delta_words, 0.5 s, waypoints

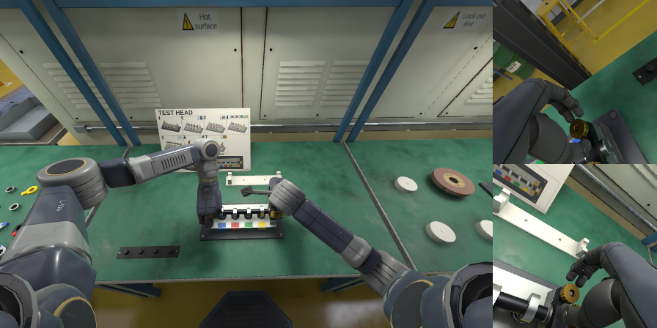R 97 589 341, 0 100 0, 13 0 99, 30, tips 14 24 124, 24 69 125, 6 69 125, -10 43 58, -22 42 53. L -132 591 278, 0 100 0, -5 0 100, 31, tips 16 -24 124, 24 -69 125, 6 -69 125, -10 -42 58, -22 -42 53. Base. Camera 711, 0 75 66, 100 0 0

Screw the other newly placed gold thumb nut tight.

R near 1 ccw 43 open 1t500499500i500500500m501501500r500498507l501497506 L near 1 ccw 43 open 1t500501500i500500500m500499500r500502507l501502506 B500500500
